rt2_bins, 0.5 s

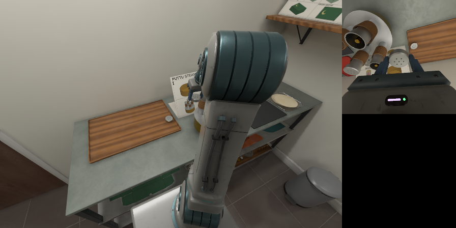R 474 -226 1111, 27 -3 -96, 13 99 0, 56. Base. Head -23 44. Camera -1 118 1545, 66 -28 -70, -39 -92 0

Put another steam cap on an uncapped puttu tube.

0 87 63 150 129 128 127 148 128 128 128 128 128
